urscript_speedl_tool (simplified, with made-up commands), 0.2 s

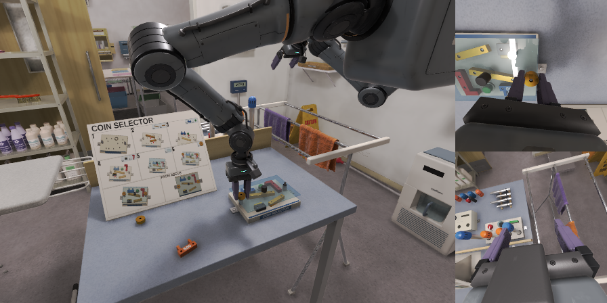R 259 128 1163, -28 72 64, 92 0 39, 94. L 37 485 644, -1 100 0, -97 0 -24, 28. Base. Camera 547, -1 45 90, 100 2 0

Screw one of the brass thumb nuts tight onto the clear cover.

right: speedl(in_tool([0.000, 0.000, 0.000, 0.00, 0.00, 0.00]), a=5)
right: rq_move(0)
left: speedl(in_tool([0.004, 0.003, 0.000, 0.00, -0.01, 1.97]), a=5)
left: rq_move(255)
set_base([0.000, 0.000, 0.00])
